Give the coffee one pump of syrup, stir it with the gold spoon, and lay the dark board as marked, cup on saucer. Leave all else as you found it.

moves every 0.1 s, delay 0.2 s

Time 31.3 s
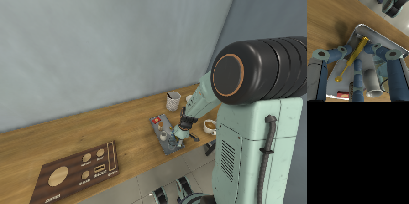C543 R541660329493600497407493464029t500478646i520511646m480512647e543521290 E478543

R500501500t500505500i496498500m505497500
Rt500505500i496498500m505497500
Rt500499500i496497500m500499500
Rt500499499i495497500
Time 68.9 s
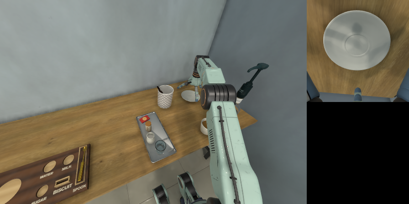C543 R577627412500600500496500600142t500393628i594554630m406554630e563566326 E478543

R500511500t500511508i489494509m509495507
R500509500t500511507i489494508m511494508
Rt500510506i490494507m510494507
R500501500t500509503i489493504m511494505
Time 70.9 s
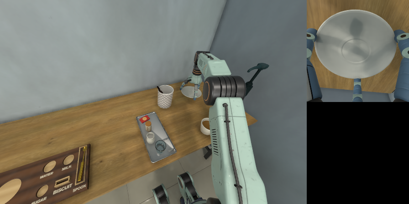C543 R572616405500600500496500600142t500416645i567538647m432538647e558551319 E478543

R497454463
R502455461
R507459462
R508464466
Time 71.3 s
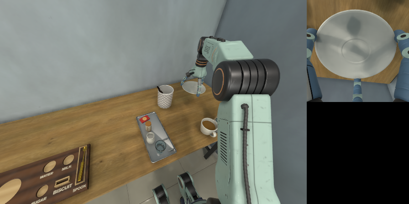C543 R568595389500600501496499600142t500416645i567538647m432538647e554533303 E478543

R507475475
R506484483
R504491491
hold
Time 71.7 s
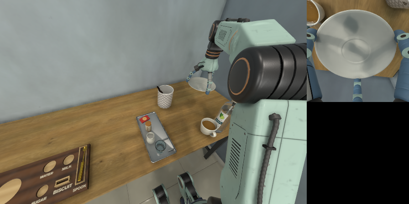C543 R571581375500600501496499600142t500416645i567538647m432538647e553523290 E478543

hold
hold
hold
B499502500
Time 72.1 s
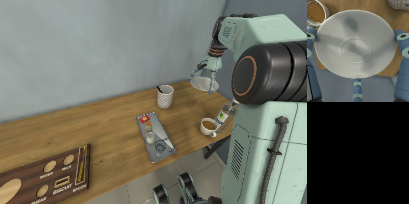C543 R572579373500600500496500600142t500416645i567538647m432538647e553522288 E478543

B497506500
B495511500
B493515500
B492519500
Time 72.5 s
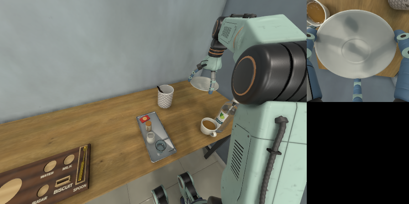C543 R572579373500600500496500600142t500416645i567538647m432538647e552522288 E478543

B490522499
B488525499
B486529500
B486531500
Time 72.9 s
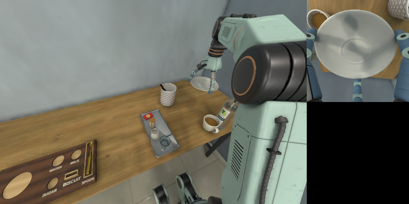C543 R572579373500600500496500600142t500416645i567538647m432538647e553522288 E478543

Rt500510503i483493504m517493504 B485533499
B484535499
B483537500
B482538500
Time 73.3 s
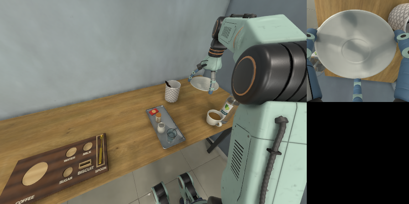C543 R572579373500600500496500600142t500416645i567538647m432538647e552522288 E478543

B482538499
B483538499
B483538499
B483536500
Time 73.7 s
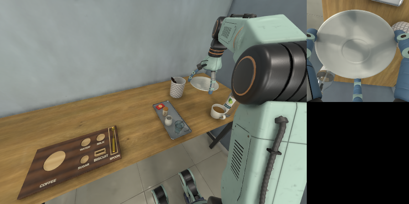C543 R572579373500600500496500600142t500416645i567538647m432538647e552522288 E478543

B484534500
B485532499
B487530499
B488527500
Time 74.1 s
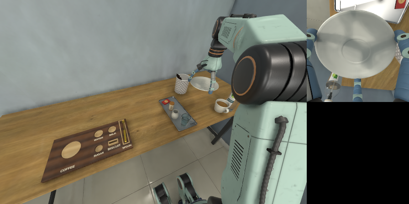C543 R572578373500600500496500600142t500416645i567538647m432538647e552522289 E478543

B489523500
B490520500
B492517499
B495512499
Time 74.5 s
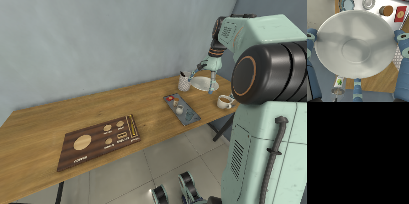C543 R572578373500600500496500600142t500416645i567538647m432538647e553522289 E478543

B497508500
hold
hold
hold
